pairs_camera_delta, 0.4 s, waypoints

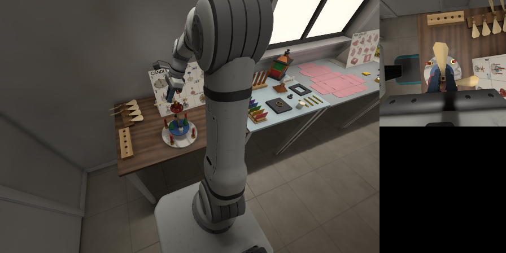R -100 -133 683, -33 70 63, -36 -71 60, 11. Base. Camera 728, 0 -63 -78

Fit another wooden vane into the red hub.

position x=+0 y=+21 z=+4 rotation rx=-0.1 ry=+0.4 rz=-0.3 grip=-5 | base forward=+0 left=+0 turn_left=+0.0
